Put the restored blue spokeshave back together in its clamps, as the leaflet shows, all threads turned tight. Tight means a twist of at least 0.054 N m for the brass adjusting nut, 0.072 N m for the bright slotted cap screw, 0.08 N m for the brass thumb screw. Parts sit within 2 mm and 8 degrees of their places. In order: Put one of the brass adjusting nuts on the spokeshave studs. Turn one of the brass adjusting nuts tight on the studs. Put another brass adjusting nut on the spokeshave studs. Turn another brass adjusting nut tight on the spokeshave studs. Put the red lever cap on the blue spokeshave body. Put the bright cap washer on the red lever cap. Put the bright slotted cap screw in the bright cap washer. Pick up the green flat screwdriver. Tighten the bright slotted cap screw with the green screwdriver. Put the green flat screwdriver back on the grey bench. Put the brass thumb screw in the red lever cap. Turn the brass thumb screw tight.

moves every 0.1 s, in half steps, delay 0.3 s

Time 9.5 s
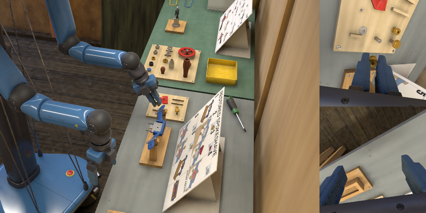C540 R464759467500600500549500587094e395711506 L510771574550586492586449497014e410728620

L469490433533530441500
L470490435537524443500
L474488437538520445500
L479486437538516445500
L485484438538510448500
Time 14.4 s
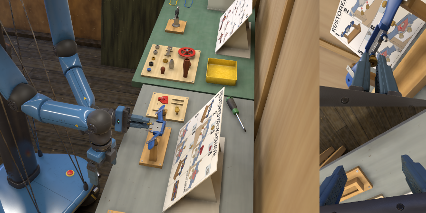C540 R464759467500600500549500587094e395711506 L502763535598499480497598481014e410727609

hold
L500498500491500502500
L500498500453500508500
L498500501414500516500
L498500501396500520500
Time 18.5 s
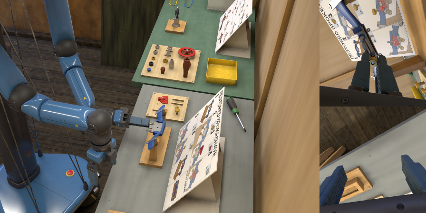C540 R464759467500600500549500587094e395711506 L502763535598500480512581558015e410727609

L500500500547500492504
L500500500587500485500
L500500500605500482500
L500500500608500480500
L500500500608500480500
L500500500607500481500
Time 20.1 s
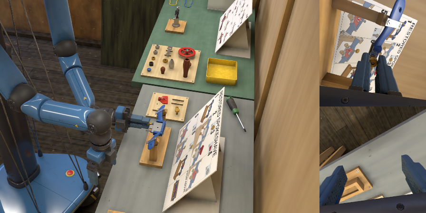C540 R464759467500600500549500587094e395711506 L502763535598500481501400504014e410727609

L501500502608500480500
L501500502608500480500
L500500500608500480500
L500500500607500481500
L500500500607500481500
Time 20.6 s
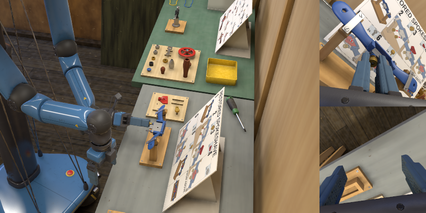C540 R464759467500600500549500587094e395711506 L502763535598500481483448416014e410727608

L500500500608500480500
L500500500608500480500
L500500500608500480500
L500500500608500480500
L500500500607500481500
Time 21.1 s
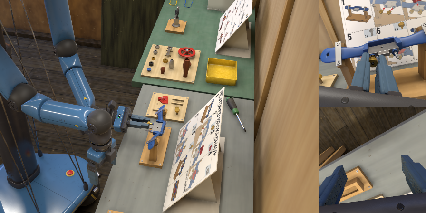C540 R464759467500600500549500587094e395711506 L502763535598500481483549415014e410727608

L500500500607500481500
L500500500599500481510
L500500500561500488506
L500500500522500496500
hold
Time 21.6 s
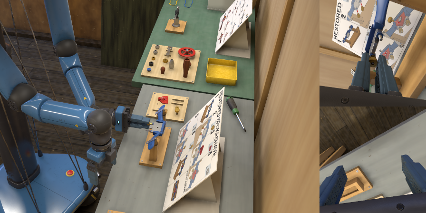C540 R464759467500600500549500587094e395711506 L502763535598500480500600500014e410727609

L500498500491500502500
L500498500452500510500
L498498501411500516500
L498498501395500518500
L500500500393500519500
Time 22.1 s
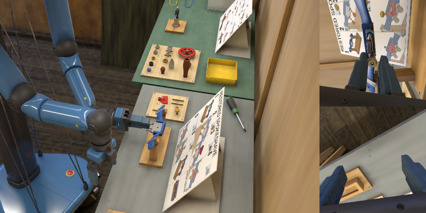C540 R464759467500600500549500587094e395711506 L502763535598500480506597526020e410727609

L500500500393500519500
L500500500392500520500
L500500500392500520500
L500498500392500520500
L500498500393500519500
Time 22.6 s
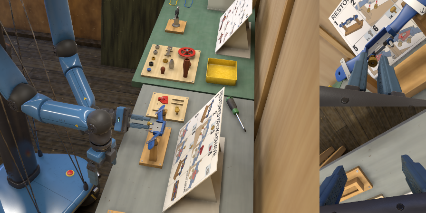C540 R464759467500600500549500587094e395711506 L502763535598499481488576436020e410727608

L498500501393500519500
L498500501391500519500
L500500500392500520500
L500500500393500519500
L500500500392500520500
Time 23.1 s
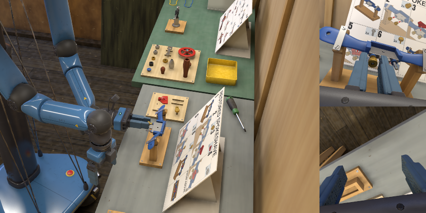C540 R464759467500600500549500587094e395711506 L502763535598500481481481404020e410727608

L500500500392500520500
L500500500392500520500
L500500500393500519500
L498498501393500519500
L500498500392500520500
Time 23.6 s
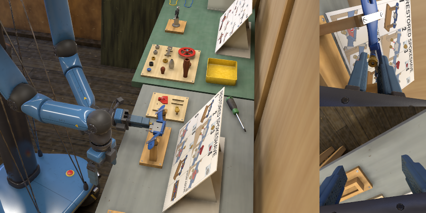C540 R464759467500600500549500587094e395711506 L502763535598500481492409460020e410727608

L500500500392500520500
L500498500392500520500
L500500500393500519500
L500500500393500519500
L500498500391500519500
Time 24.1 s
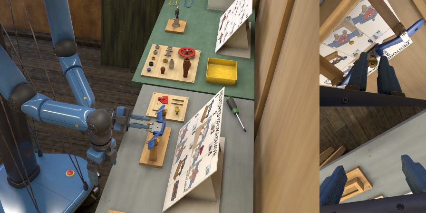C540 R464759467500600500549500587094e395711506 L502763535598501481512420558020e410727609

L500498500391500519500
L500500500392500520500
L498500501393502519500
L498500501401502519500
L500500500439500512500
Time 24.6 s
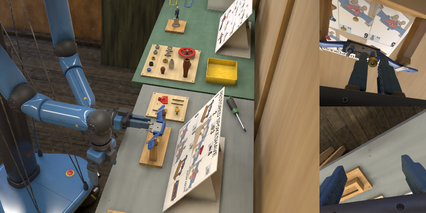C540 R464759467500600500549500587094e395711506 L502763535598500480519523595020e410727609

hold
L500498500497500500500
hold
hold
L500500500500500500490
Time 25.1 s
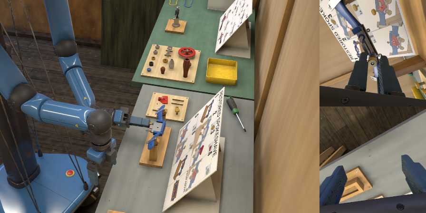C540 R464759467500600500549500587094e395711506 L502763535598500480512581558020e410727609

hold
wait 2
L498500501509500498500
L498500501547500492495
L498500501586500484500
L498500501604500480500
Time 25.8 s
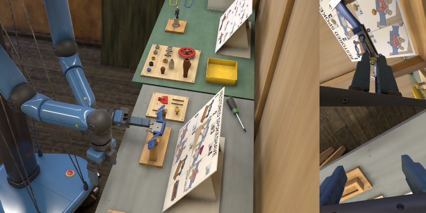C540 R464759467500600500549500587094e395711506 L502763535598500480512581558014e410727609

L498500501608500480500
L498500501608500480500
L498500501607500481500
L498500501607498481500
L498500501608498480500
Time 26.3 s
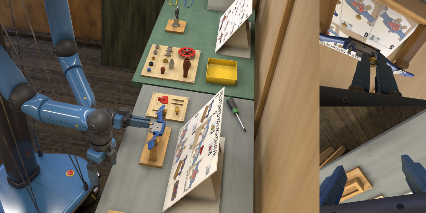C540 R464759467500600500549500587094e395711506 L502763535598500480520515597014e410727609

L498500501608500480500
L498500501608500480500
L498500501608498480500
L498500501607498481500
L498500501607500481500
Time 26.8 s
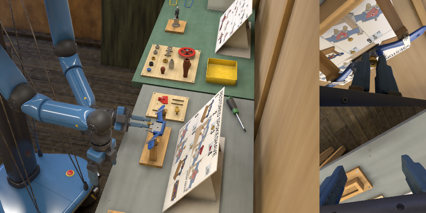C540 R464759467500600500549500587094e395711506 L502763535598500480512421561014e410727609

L498500501608500480500
L498500501608500480500
L498500501608500480500
L498500501608498480500
L498500501608498480500
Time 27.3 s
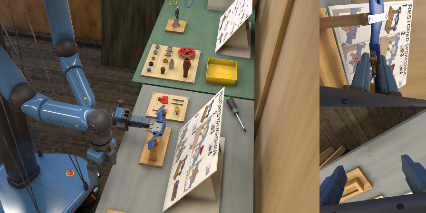C540 R464759467500600500549500587094e395711506 L502763535598500481493408463014e410727608

L498500501607500481500
L498500501607500481500
L498500501608500480500
L498500501609500481500
L498500501607500481500
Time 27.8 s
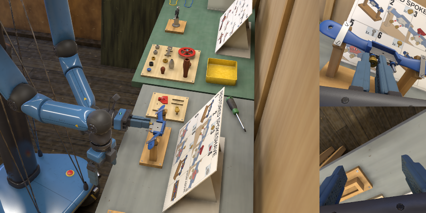C540 R464759467500600500549500587094e395711506 L502763535598499481481488403014e410726608

L498500501607500481500
L500500500608500480500
L500500500608500480500
L500500500608498480500
L498500501599498481510
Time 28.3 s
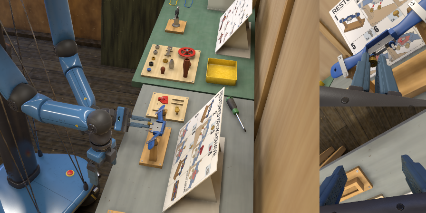C540 R464759467500600500549500587094e395711506 L502763535598499480489581442014e410727608

L498500501563500489507
hold
hold
L500496500491500502500
L502498499453500508500
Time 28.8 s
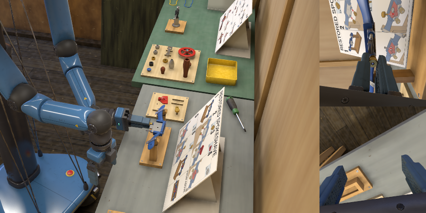C540 R464759467500600500549500587094e395711506 L502763535598500480506596527018e410727609

L502500499413500515500
L500498500395500518500
L498498501392500520500
L498500501392500520500
L500500500393500519500
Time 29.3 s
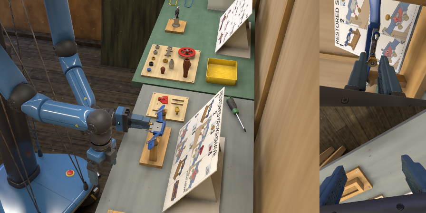C540 R464759467500600500549500587094e395711506 L502763535598499480499600493021e410727608

L500498500393500519500
L500498500392500520500
L500500500392500520500
L500500500393500519500
L500500500393500519500
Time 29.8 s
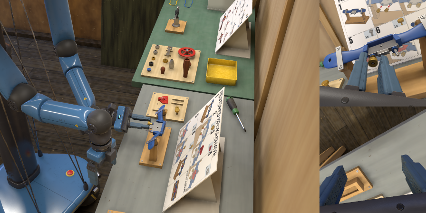C540 R464759467500600500549500587094e395711506 L502763535598499481483543411021e410727608

L498500501391500519500
L498500501392500520500
L500500500392500520500
L500500500392500520500
L500500500393500519500
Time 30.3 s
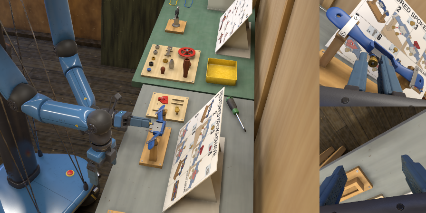C540 R464759467500600500549500587094e395711506 L502763535598500481484442420021e410727608

L500500500393500519500
L500498500392500520500
L500498500392500520500
L500500500392500520500
L500500500393500519500
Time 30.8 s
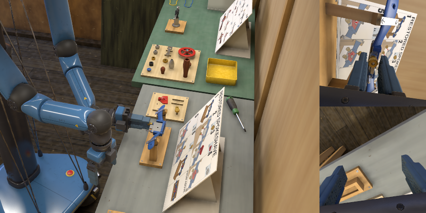C540 R464759467500600500549500587094e395711506 L502763535598500481502401510021e410727608

L500500500393500519500
L500498500392500520500
L498498501391500519500
L498500501391500519500
L500500500393502519500
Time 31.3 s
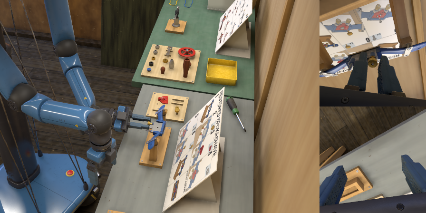C540 R464759467500600500549500587094e395711506 L502763535598500481518460590021e410727608

L500498500393502519500
L500500500401500519500
L500500500439500512500
L500498500478500504500
hold
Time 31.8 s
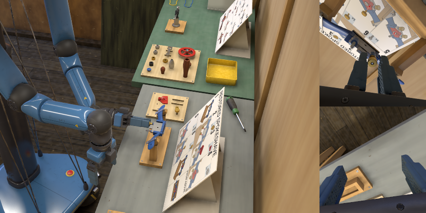C540 R464759467500600500549500587094e395711506 L502763535598500480517552584021e410727609

hold
L500500500502500499489
hold
hold
hold
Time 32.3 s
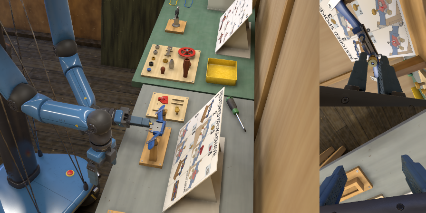C540 R464759467500600500549500587094e395711506 L502763535598500480512581558021e410727609

hold
hold
L498500501507500499500
L498500501547500492494
L498500501586500484504
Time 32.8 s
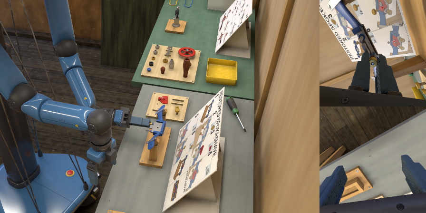C540 R464759467500600500549500587094e395711506 L502763535598500480512580558015e410727608

L498500501604500480500
L498500501607500481500
L498500501608500480500
L498500501608500480500
L498500501608498480500
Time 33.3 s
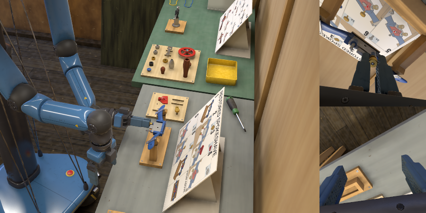C540 R464759467500600500549500587094e395711506 L502763535598500480519536591014e410727609

L498500501608498480500
L498500501607500481500
L498500501607500481500
L498500501608498480500
L498500501608498480500
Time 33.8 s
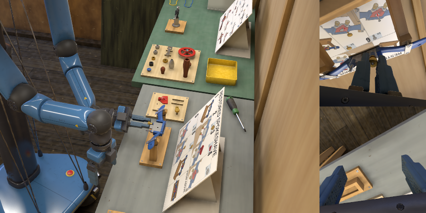C540 R464759467500600500549500587094e395711506 L502763535598500480515436575014e410727608

L498500501608500480500
L498500501608500480500
L498500501607500481500
L498500501607500481500
L498500501608500480500
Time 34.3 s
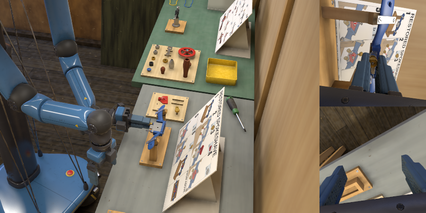C540 R464759467500600500549500587094e395711506 L502763535598500481496402482014e410727608

L498500501608500480500
L498500501608500480500
L498500501608500480500
L498500501608500480500
L498500501608500480500
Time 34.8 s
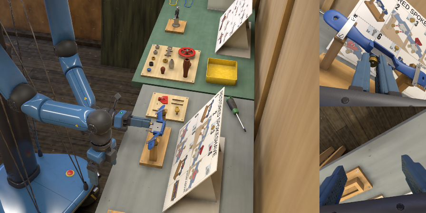C540 R464759467500600500549500587094e395711506 L502763535598500481483458411014e410726608

L498500501608500480500
L498500501607500481500
L498500501607500481500
L498500501608500480500
L498500501608500480500
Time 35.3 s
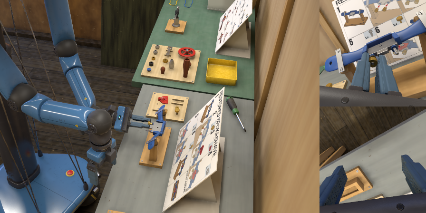C540 R464759467500600500549500587094e395711506 L502763535598499480486567427014e410726608

L498500501599500481510
L498500501561500488506
hold
L498500501503498500500
L500498500491500502500
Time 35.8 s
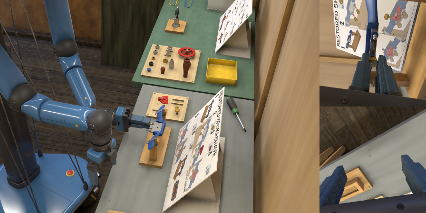C540 R464759467500600500549500587094e395711506 L502763535598500480504598519014e410727609

L502496499451500508500
L500498500407500517500
L499498498389500520500
L500500500388500521500
L500500500385500521500
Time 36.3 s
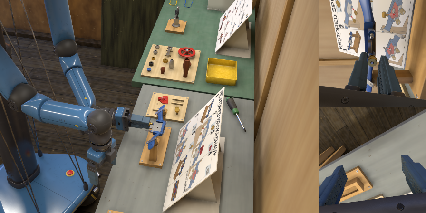C540 R464759467500600500549500587094e395711506 L502763535598499480503599512020e410727608

L500498500385500521500
L500498500386500520500
L498500501386500520500
L500500500385500521500
L500500500386502523500
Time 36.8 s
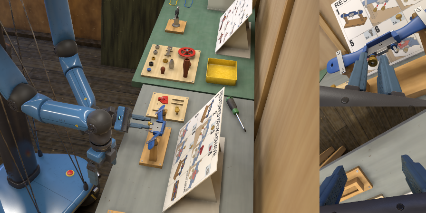C540 R464759467500600500549500587094e395711506 L502763535598499481484555418020e410726608

L500498500388502521500
L498500501386500520500
L500500500385498521500
L500500500386500523500
L500500500386500523500
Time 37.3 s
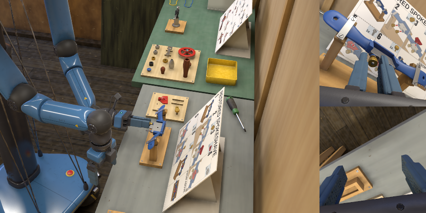C540 R464759467500600500549500587094e395711506 L502763535598500480483448416020e410727608

L498500501385500521500
L500498500386500520500
L500500500388500521500
L500500500386500523500
L500500500385500521500
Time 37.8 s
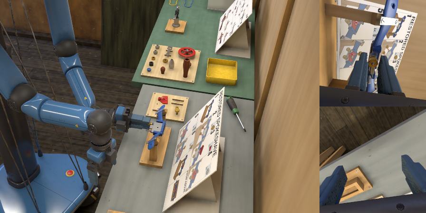C540 R464759467500600500549500587094e395711506 L502763535598500481502400510020e410727608

L500498500386500520500
L500498500386500520500
L498500501385500521500
L500500500385502521500
L500500500386502520500
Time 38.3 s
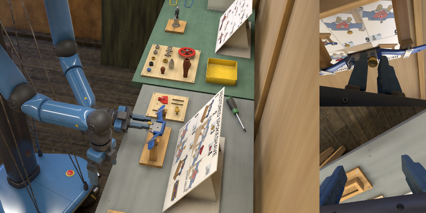C540 R464759467500600500549500587094e395711506 L502763535598500481518465592020e410727608

L500500500395500521500
L500498500434500513500
hold
hold
hold
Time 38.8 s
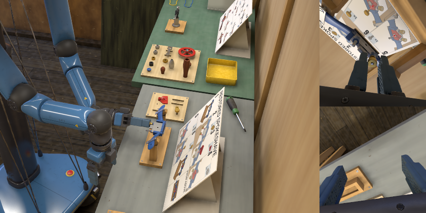C540 R464759467500600500549500587094e395711506 L502763535598500480515568572020e410727608

L500500500500500500490
hold
hold
hold
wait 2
L498500501526500495500
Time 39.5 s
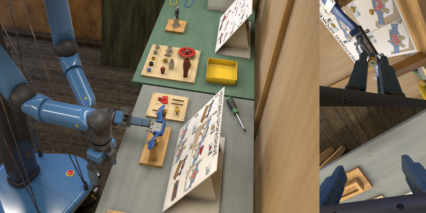C540 R464759467500600500549500587094e395711506 L502763535598500480513575565020e410727608

L498500501573500487495
L498500501604500480500
L498500501612500479500
L498500501615500479500
L498500501615500479500
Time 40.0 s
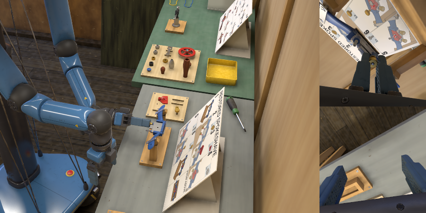C540 R464759467500600500549500587094e395711506 L502763535598500480517554582014e410727608

L498500501612500479500
L498500501612500479500
L498500501615498479500
L498500501615498479500
L498500501612500479500
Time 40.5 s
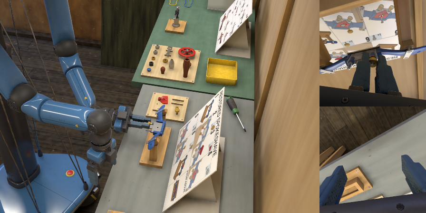C540 R464759467500600500549500587094e395711506 L502763535598500480517448584014e410727609

L498500501614500480500
L498500501615500479500
L498500501614500477500
L498500501614500477500
L498500501614498480504
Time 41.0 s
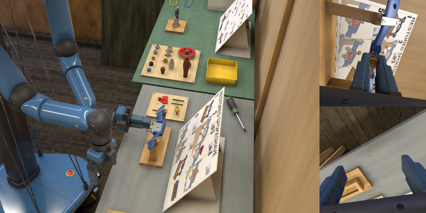C540 R464759467500600500549500587094e395711506 L502763535598500481499400491014e410727608

L498500501615498479500
L498500501614500477500
L498500501612500479500
L498500501614500480500
L498500501615500479500
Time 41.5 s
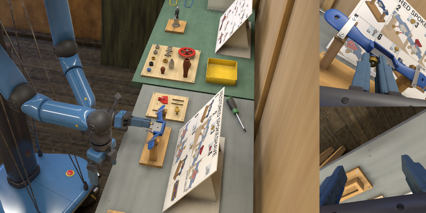C540 R464759467500600500549500587094e395711506 L502763535598500481482466408014e411726608

L498500501615500479500
L498500501615500479500
L498500501614500480500
L498500501614498480500
L498500501614500477500
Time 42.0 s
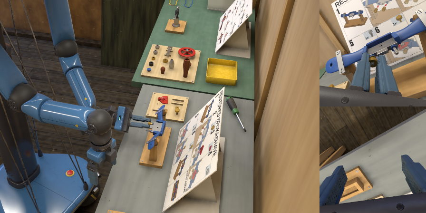C540 R464759467500600500549500587094e395711506 L502763535598499480487570430014e411726608

L498500501588500483510
L498500501541500491507
hold
L500498500500500500500
L500498500472500506500
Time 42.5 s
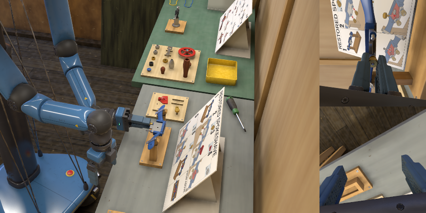C540 R464759467500600500549500587094e395711506 L503763535598499480504598518014e410727608

L500498500425500515500
L500498500396500520500
L500498500388500521500
L500498500386500520500
L500500500386500520500
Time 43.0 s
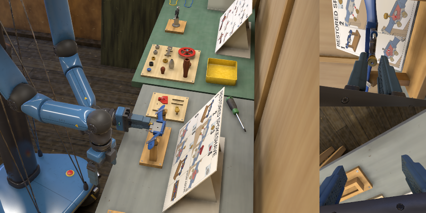C540 R464759467500600500549500587094e395711506 L502763535598500480501600501021e410727608

L500500500385500521500
L500500500385500521500
L500498500385500521500
L500498500388500521500
L498500501388500521500
